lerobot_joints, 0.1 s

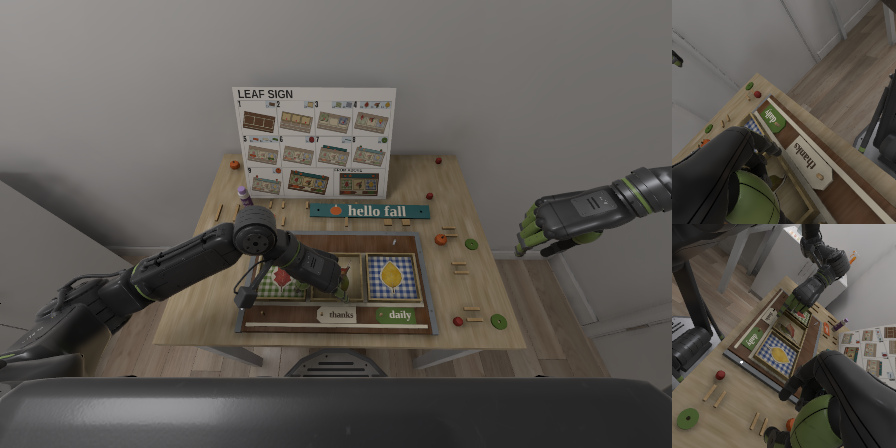R joints 68 94 -72 112 126 -76 -77, 309 -361 997, -1 0 -100, 1 100 0, 18, tips 15 23 124, 16 70 126, 6 43 74, -10 40 66, -21 39 59. L joints 34 36 -59 124 70 -74 -34, 275 30 864, -1 0 -100, 23 97 -1, 65, tips 15 8 124, 15 -102 125, 7 -43 72, -10 -40 62, -22 -39 55. Torso joints 450. Base. Head 0 56. Camera 92 -2 1407, 56 0 -83, 0 -100 0
{"right_j1.pos": 68.1, "right_j2.pos": 93.9, "right_j3.pos": -72.1, "right_j4.pos": 112.0, "right_j5.pos": 125.9, "right_j6.pos": -75.6, "right_j7.pos": -77.1, "right_grip.pos": 19, "right_thumb_x.pos": 15.0, "right_thumb_y.pos": 23.2, "right_thumb_z.pos": 124.3, "right_index_x.pos": 15.6, "right_index_y.pos": 69.7, "right_index_z.pos": 125.5, "right_middle_x.pos": 6.4, "right_middle_y.pos": 43.4, "right_middle_z.pos": 74.3, "right_ring_x.pos": -9.8, "right_ring_y.pos": 40.0, "right_ring_z.pos": 65.8, "right_little_x.pos": -21.4, "right_little_y.pos": 39.3, "right_little_z.pos": 59.3, "left_j1.pos": 34.3, "left_j2.pos": 36.1, "left_j3.pos": -58.8, "left_j4.pos": 123.6, "left_j5.pos": 70.4, "left_j6.pos": -74.1, "left_j7.pos": -33.8, "left_grip.pos": 68, "left_thumb_x.pos": 15.1, "left_thumb_y.pos": 8.0, "left_thumb_z.pos": 124.3, "left_index_x.pos": 15.2, "left_index_y.pos": -101.6, "left_index_z.pos": 124.9, "left_middle_x.pos": 6.6, "left_middle_y.pos": -43.3, "left_middle_z.pos": 71.9, "left_ring_x.pos": -9.7, "left_ring_y.pos": -39.9, "left_ring_z.pos": 61.6, "left_little_x.pos": -21.7, "left_little_y.pos": -39.1, "left_little_z.pos": 55.4, "t1.pos": 449.7, "forward.pos": 0.0, "left.pos": 0.0, "turn_left.pos": 0.0, "pan.pos": 0.0, "tilt.pos": 55.9}

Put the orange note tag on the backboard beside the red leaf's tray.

{"right_j1.pos": 68.1, "right_j2.pos": 94.0, "right_j3.pos": -72.1, "right_j4.pos": 112.0, "right_j5.pos": 125.9, "right_j6.pos": -75.6, "right_j7.pos": -77.2, "right_grip.pos": 19, "right_thumb_x.pos": 15.1, "right_thumb_y.pos": 22.7, "right_thumb_z.pos": 124.4, "right_index_x.pos": 15.5, "right_index_y.pos": 69.5, "right_index_z.pos": 125.5, "right_middle_x.pos": 6.3, "right_middle_y.pos": 43.5, "right_middle_z.pos": 74.5, "right_ring_x.pos": -9.9, "right_ring_y.pos": 40.1, "right_ring_z.pos": 65.4, "right_little_x.pos": -20.9, "right_little_y.pos": 39.4, "right_little_z.pos": 58.9, "left_j1.pos": 38.2, "left_j2.pos": 37.4, "left_j3.pos": -57.9, "left_j4.pos": 116.8, "left_j5.pos": 81.0, "left_j6.pos": -77.2, "left_j7.pos": -48.8, "left_grip.pos": 69, "left_thumb_x.pos": 15.2, "left_thumb_y.pos": 7.9, "left_thumb_z.pos": 124.6, "left_index_x.pos": 15.1, "left_index_y.pos": -101.8, "left_index_z.pos": 125.5, "left_middle_x.pos": 6.6, "left_middle_y.pos": -43.5, "left_middle_z.pos": 73.3, "left_ring_x.pos": -10.3, "left_ring_y.pos": -39.4, "left_ring_z.pos": 64.3, "left_little_x.pos": -20.9, "left_little_y.pos": -38.3, "left_little_z.pos": 56.7, "t1.pos": 449.7, "forward.pos": -0.2, "left.pos": 0.0, "turn_left.pos": 0.0, "pan.pos": 0.1, "tilt.pos": 56.0}
